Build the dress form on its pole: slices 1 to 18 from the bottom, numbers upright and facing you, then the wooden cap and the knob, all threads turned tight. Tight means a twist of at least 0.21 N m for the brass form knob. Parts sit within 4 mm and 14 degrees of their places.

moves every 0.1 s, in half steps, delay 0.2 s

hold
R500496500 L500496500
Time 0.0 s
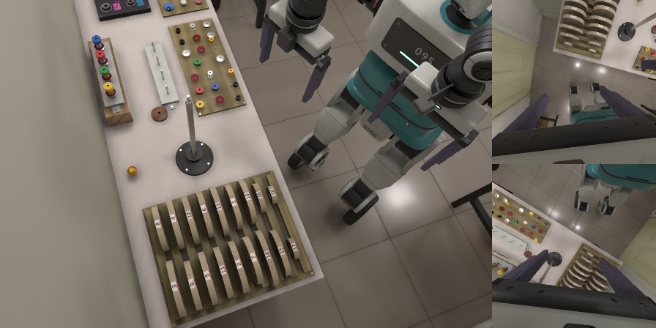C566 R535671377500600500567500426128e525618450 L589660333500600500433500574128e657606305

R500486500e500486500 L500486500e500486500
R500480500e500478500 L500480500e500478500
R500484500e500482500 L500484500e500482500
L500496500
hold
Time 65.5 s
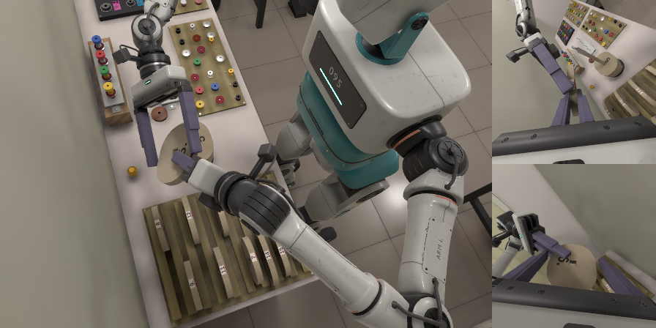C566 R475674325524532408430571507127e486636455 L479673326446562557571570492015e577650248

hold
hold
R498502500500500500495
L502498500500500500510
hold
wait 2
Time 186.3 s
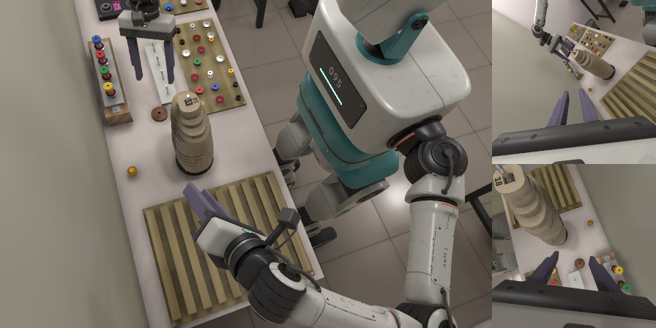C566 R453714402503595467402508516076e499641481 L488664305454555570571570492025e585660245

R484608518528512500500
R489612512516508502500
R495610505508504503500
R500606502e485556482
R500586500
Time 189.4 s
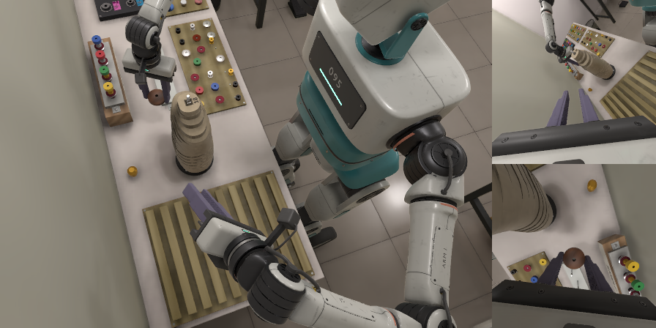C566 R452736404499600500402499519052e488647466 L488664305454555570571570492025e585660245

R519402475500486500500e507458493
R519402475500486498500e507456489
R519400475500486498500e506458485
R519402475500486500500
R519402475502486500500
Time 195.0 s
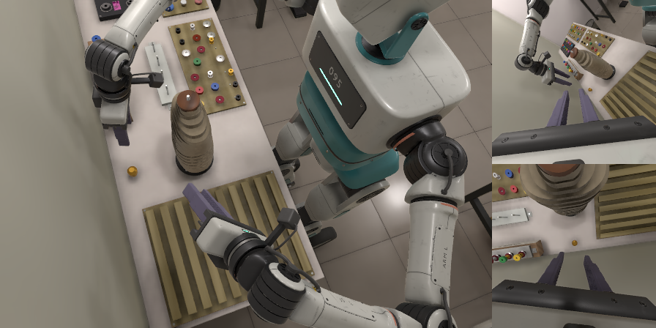C566 R440709357491600497509498400050e481640425 L488664305454555570571570492025e585660245

R483596492501460504500
R485606494502472502500
R489608495500484502500
R491606495
R494602497500498502500
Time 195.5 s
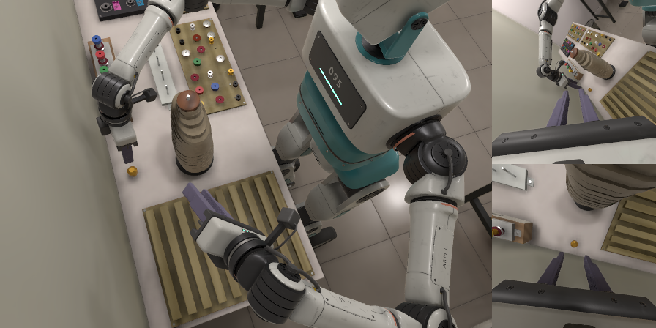C566 R435734355490599495544500410050e480653423 L488664305454555570571570492025e585660245

R496584499
R498558498
R498528498
R500510500
R500500500
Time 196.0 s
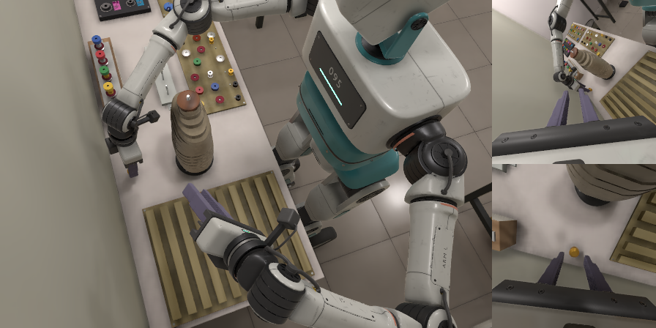C566 R434756354489599495546500411050e481666418 L488664305454555570571570492025e585660245

hold
hold
hold
R498514500
R498532498
R498544498
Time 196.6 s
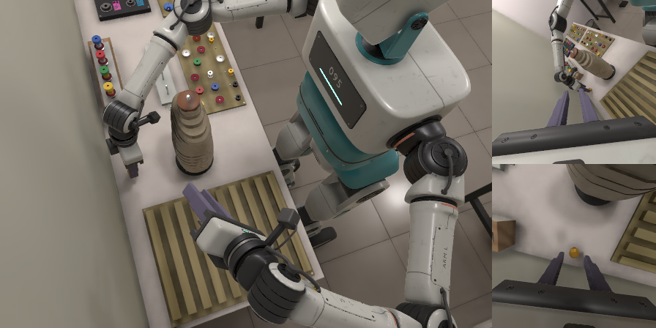C566 R434756354489599495546500411050e481667418 L488664305454555570571570492025e585660245

R496544499
R496540499
R495532497498500500471
R498518498
R500506500500500500500
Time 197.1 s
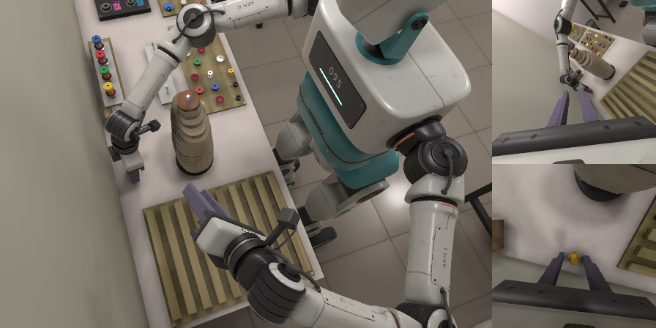C566 R433767354489599495546500411050e483673414 L488664305454555570571570492025e585660245

R500500500
R500500500
hold
R500496500
R500478500
R500454500500498500490
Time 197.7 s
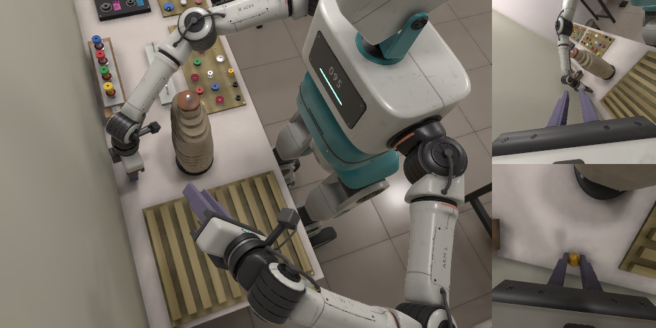C566 R433769354489599494546500411029e484675413 L488664305454555570571570492025e585660245

R502424502500494500500e485448524
R506404503500492500500
R517394504500490500500
R525394507500488498500
R528396510502486498500
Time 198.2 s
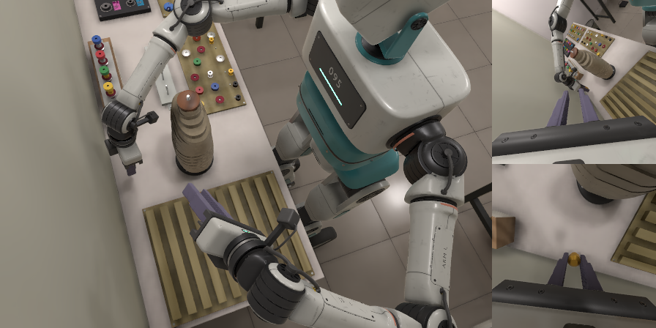C566 R434751354489599494549500413029e480662421 L488664305454555570571570492025e585660245

R530396510502484498500
R529396508500484500500
R529396508500486500500
R529396508500486498500
R529396508500486498500e509450519
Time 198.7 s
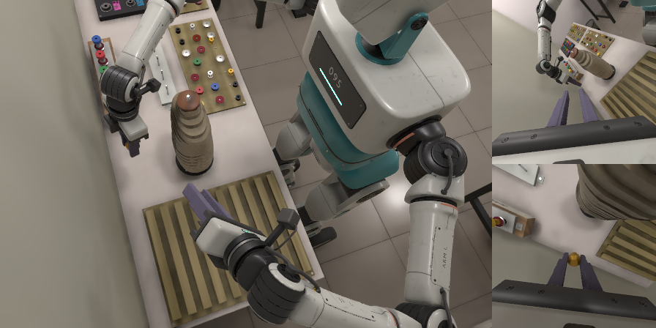C566 R441725356489599492560500420029e480649429 L488664305454555570571570492025e585660245

R530398510502486500500e512448514
R530398510502484500500e514450512
R530398510500484498500e514454510
R534400510500486498500
R550410513500484500500
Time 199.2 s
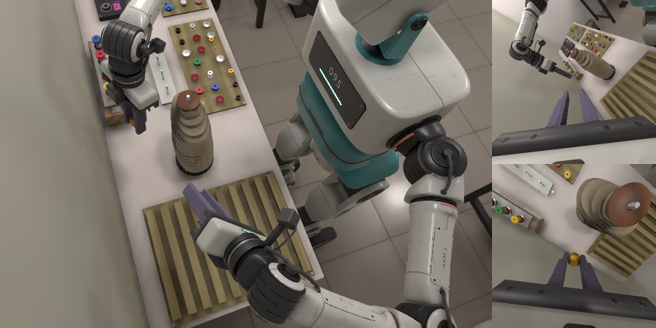C566 R449697359491599491570501429029e482636434 L488664305454555570571570492025e585660245

R569428517500482500500
R588458522502484500500
R594484523502486500500
R579498519500488498500
R556504512500492498500e507494521
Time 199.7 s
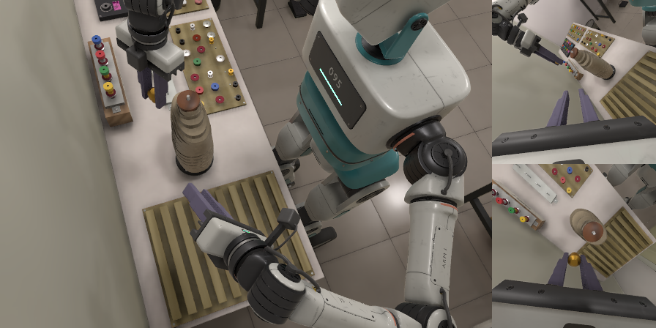C566 R465676363492599490580501440029e486627441 L488664305454555570571570492025e585660245

R529504506500496498500
hold
hold
hold
hold
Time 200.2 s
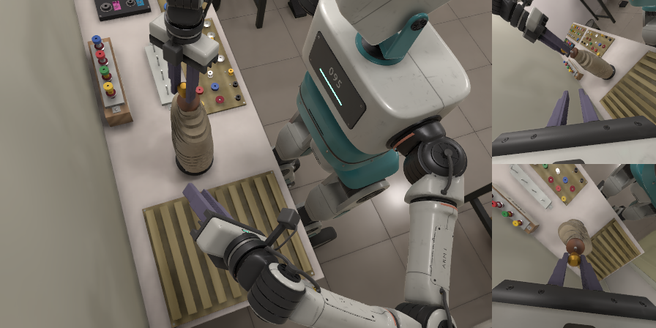C566 R478676366493599489584500446029e488626447 L488664305454555570571570492025e585660245

hold
hold
R505504505
R509508509502500500500
R509512509
R507514507
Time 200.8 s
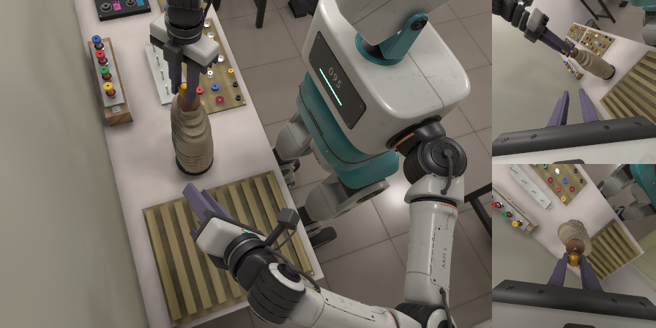C566 R478677367493599490584500446029e488626447 L488664305454555570571570492025e585660245

R503514504500500498500
R500512502
R500512500
R500512500500502500500
R500508500500518500500
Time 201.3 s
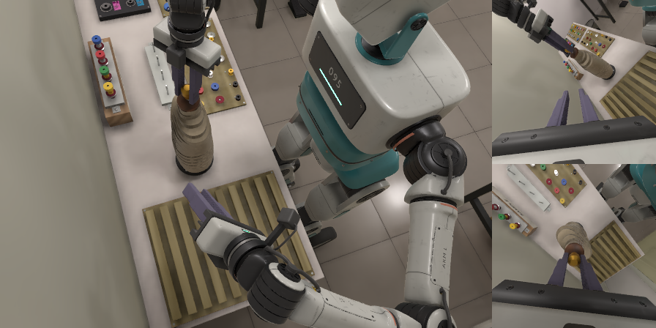C566 R479681368494599490584500446029e487627448 L488664305454555570571570492025e585660245

R498504500500540500500
R500500500500560500500
R500500500500576500500e509476489
R500500502500588500500
R500500502500596500500
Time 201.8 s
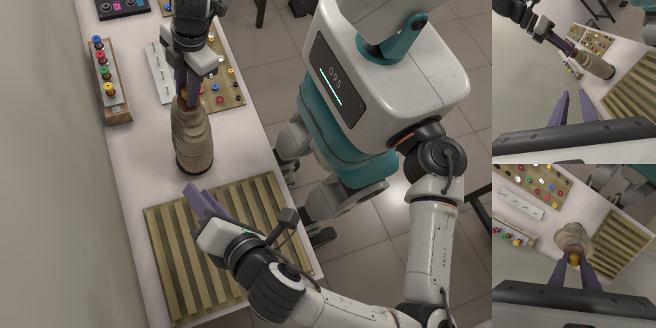C566 R479682368490599493554500416029e488625447 L488664305454555570571570492025e585660245

R500500502500600500500e509472477
R502500500500600500500
R502500500500600500500
R504500499500600500500e511476474
R504500497500594500500
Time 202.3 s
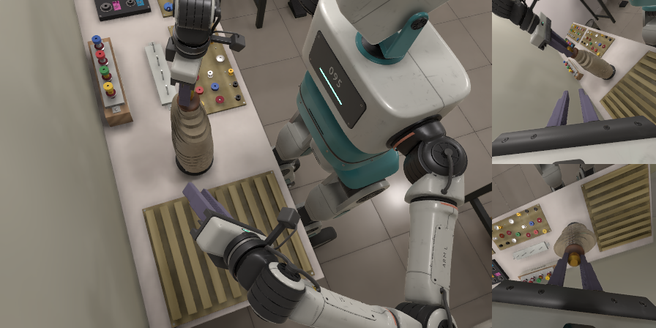C566 R479682369489599503475500403029e490620443 L488664305454555570571570492025e585660245

R504500497500584500500
R503500495500566500500
R501500496500550500500e507488489
R501500496500528500500
hold
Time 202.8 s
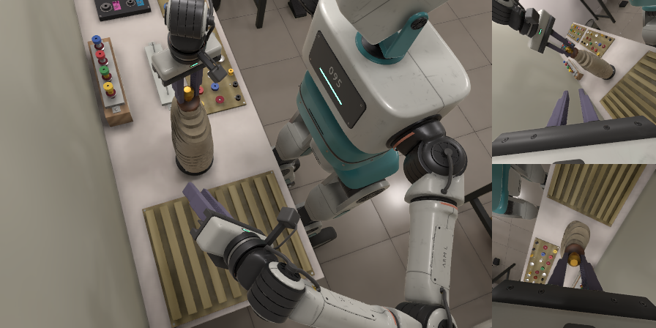C566 R479682370493599510415500447029e492615438 L488664306454555570571570492025e585660245

hold
R501500496500522500500
R502500498500546500500
R502500500500570500500
R504500499500588500500e511484492
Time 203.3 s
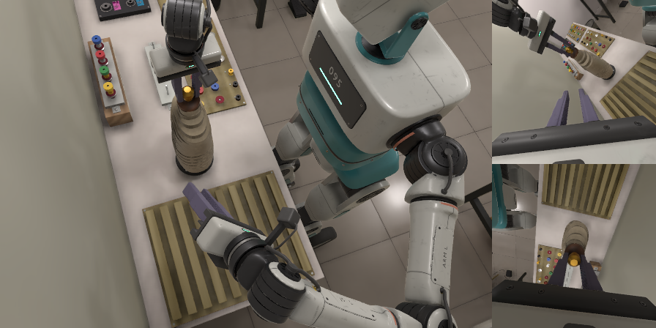C566 R479682370495599511406500465029e493614437 L488664305454555570571570492025e585660245

R504500497498602500500
R504500497500608500500
R504500497500612500500e514482500
R503500495498612500500
R503500495500612500500
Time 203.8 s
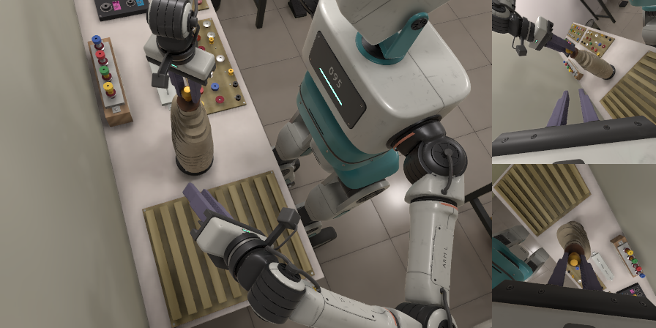C566 R480682370506599510414500551029e495611436 L488664305454555570571570492025e585660245

R501502496500614500500
R501500494500614500500e513488518
R499502494500612500500e505498524
R499502494500612500500e504500526
R497502496500612500500e504500528
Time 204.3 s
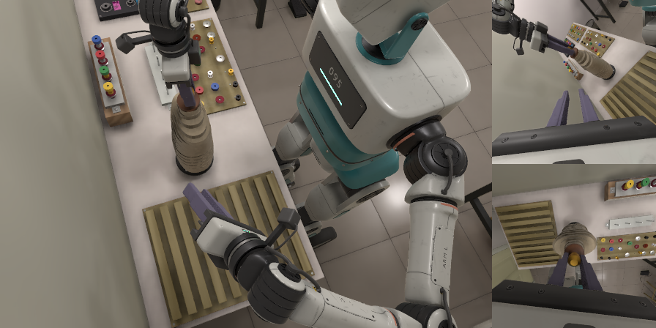C566 R481682369512599500503500600029e499606438 L488664305454555570571570492025e585660245

R497502496500612500500
R497502496500612500500e515488518
R497502496500606500500
R498502498500598500500
R498502498500580500500
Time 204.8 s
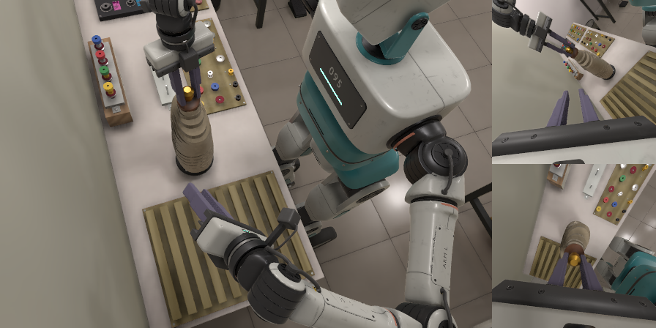C566 R480682368506599490588500548029e501605444 L488664305454555570571570492025e585660245

R498502500500558500513
R500502500500532500500
hold
hold
R498498500500496500500
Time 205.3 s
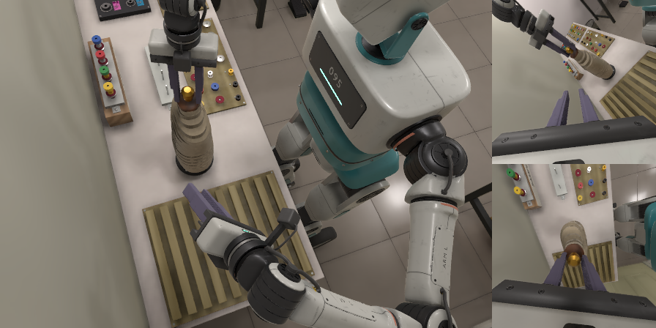C566 R480683368499599488600500495042e507599444 L488664305454555570571570492025e585660245

R500498500502478500500
R502500500502456500500
R502500502502432502500
R501500504504414501500
R500500502505400503500
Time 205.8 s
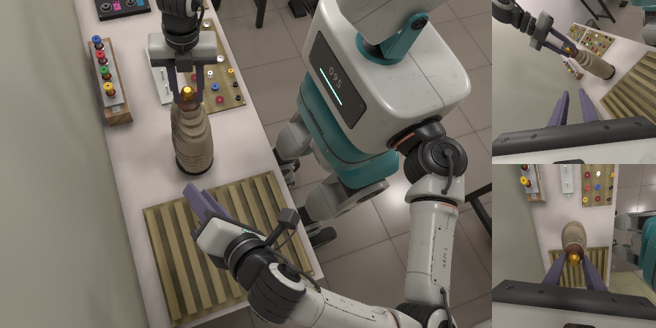C566 R480683368502599489598500518042e505601444 L488664305454555570571570492025e585660245

R500500502505394503500
R501500504503390504500
R501500504503390504500
R498500502501390506500
R498500500501390506500e487518496
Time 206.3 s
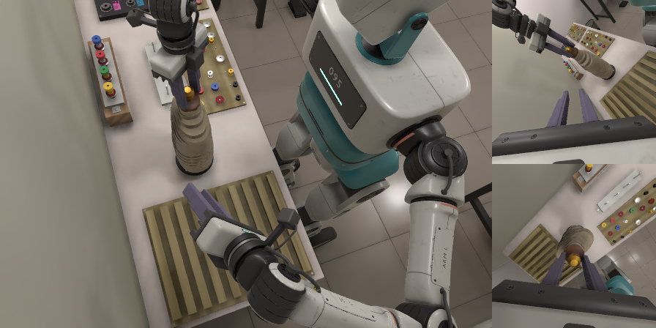C566 R480682369506600497541500591042e497609443 L488664305454555570571570492025e585660245

R498500500499390504500
R498500500499390504500
R498500500499390504500e487520506
R500500500498390502500
R500500500498390500500
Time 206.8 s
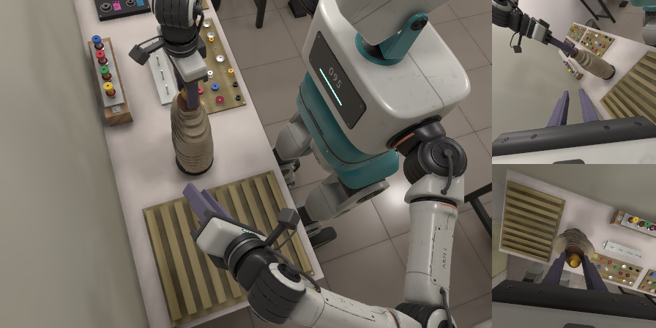C566 R480682369501600501443500582042e493615442 L488664305454555570571570492025e585660245

R500502500498390500500e489520506
R500500500498390500500
R500500500500390500500
R500502500502390500500
R500500500500390500500e492518497
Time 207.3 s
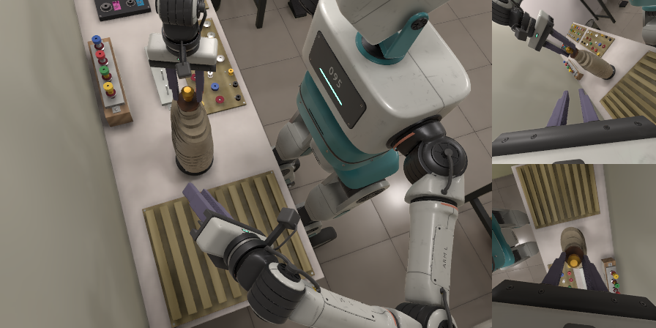C566 R480682369500600500400500493042e490620444 L488664305454555570571570492025e585660245

R500500500500390500500
R500500500500390500500
R500500500500390500500e492518497
R500500500500390500500
R500500500500396500500
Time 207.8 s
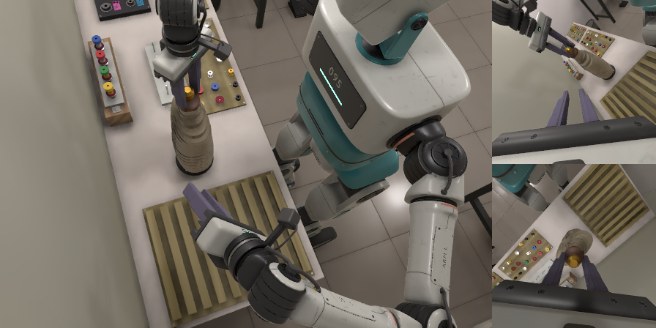C566 R480682369500600500455500411042e487627443 L488664305454555570571570492025e585660245

R500500500500406500500
R500500500500424500500e498506498
R500500500500442500483
R500500500500468500500
hold
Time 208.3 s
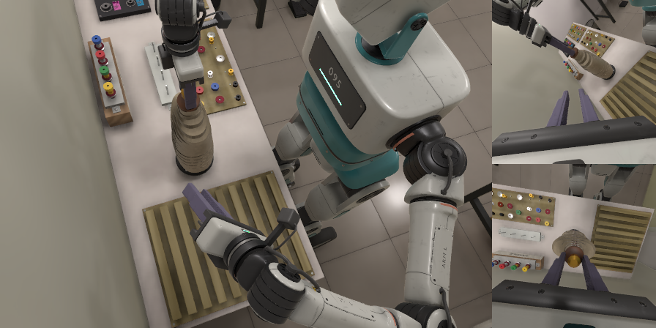C566 R480682369500600500537500407042e485631443 L488664305454555570571570492025e585660245

hold
hold
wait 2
R500500500500500502494
hold
hold
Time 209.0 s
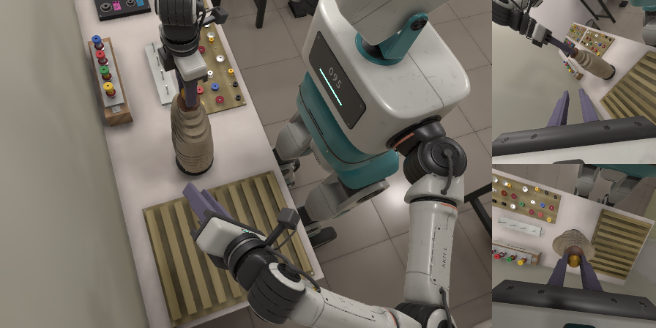C566 R480682369500600500545500411029e485631442 L488664305454555570571570492025e585660245

R500500500502522500500
R500500500500546500500
R500500500500568500500
R500500500500586500500
R500500500500600500500e508480503
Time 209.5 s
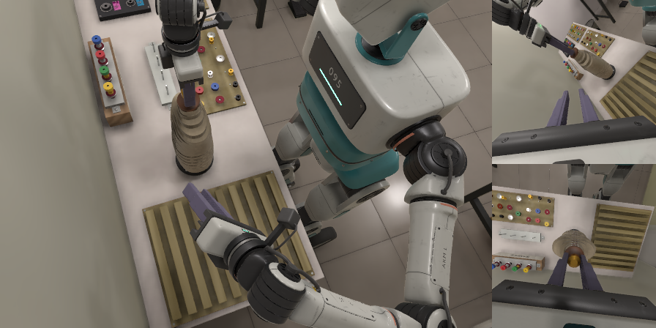C566 R480682369500600500524500403029e485631443 L488664305454555570571570492025e585660245

R500500500500606500500
R500500500500610500500
R500500498500610500500e510478501
R500500498500610500500
R500500498500610500500
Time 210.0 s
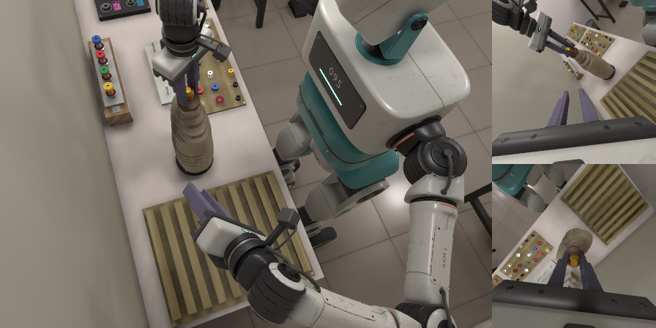C566 R480682369500600500434500425029e487626443 L488664305454555570571570492025e585660245

R500500498500610500500
R500500498500612500500e512474500
R500500498500612500500
R500500498500610500500
R500500498500610500500e516476498
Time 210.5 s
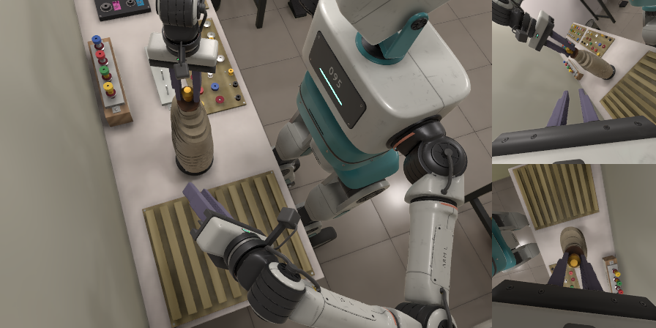C566 R480683369500600500402500519029e490620443 L488664305454555570571570492025e585660245

R500500498500610500500
R500500498500610500500
R500500498500610500500
R500500498500610500500e520472495
R500500498500610500500
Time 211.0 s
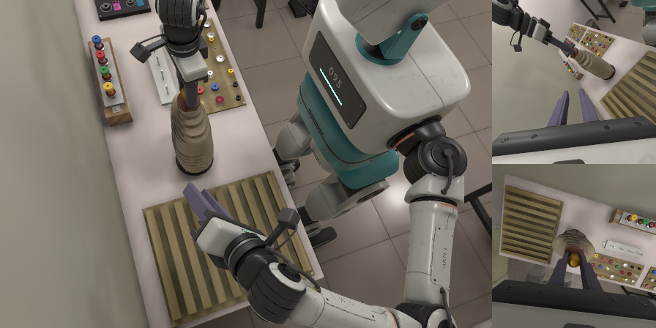C566 R480683369500600500475500597029e494613443 L488664305454555570571570492025e585660245

R498500498500612500500
R498500498500612500500
R500500500500610500500e525468491
R500500500500608500500
R500500500500604500500
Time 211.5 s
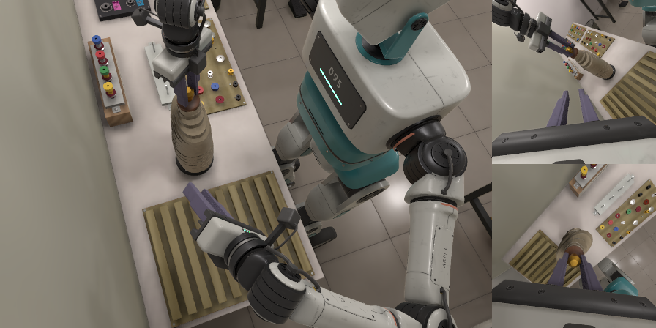C566 R480683369500600500563500577029e498607441 L488664305454555570571570492025e585660245

R500500500500594500500
R500500500500576500500
R500500500502558500500
R500500500502532500500
hold
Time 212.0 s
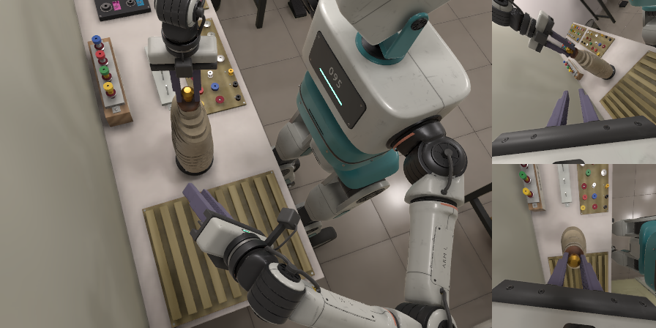C566 R480683369500600499600500504029e505600439 L488664305454555570571570492025e585660245

hold
R500500500500500500513
hold
hold
hold
R500500500500496500500
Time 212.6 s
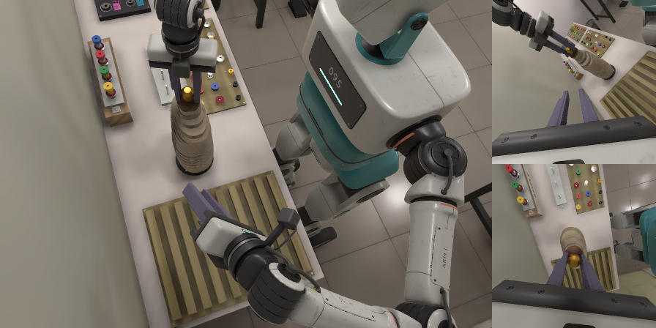C566 R480683369500600500600500495041e506599438 L488664305454555570571570492025e585660245

R500500500500478500500
R500500500500456500500
R500500500500432500500
R500500500500414500500
R500500500500402500500e479522511
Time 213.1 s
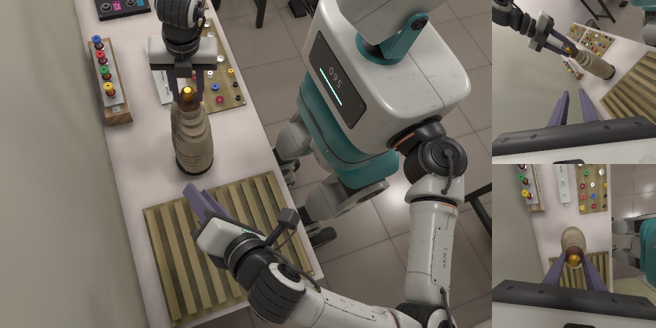C566 R480683369500600500599500511042e504600438 L488664305454555570571570492025e585660245

R500500500500394500500
R500500500500390500500
R500502500500390500500
R500502500500390500500
R500500500500390500500e485524506
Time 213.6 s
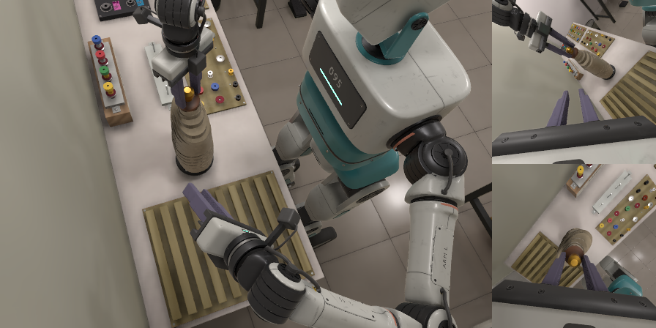C566 R480682369500600500551500586042e498607441 L488664305454555570571570492025e585660245

R500500500500390500500
R500500500500390500500
R498500502500390500500
R500500500500390500500e486520504
R500500500500390500500
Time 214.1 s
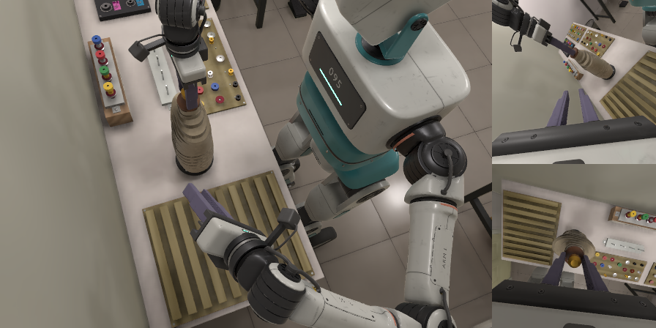C566 R480683369500600500452500588042e493615443 L488664305454555570571570492025e585660245

R500500500500390500500
R500502500500390498500e488522502
R500500500500388500500
R500498498500388500500
R500500500500390500500
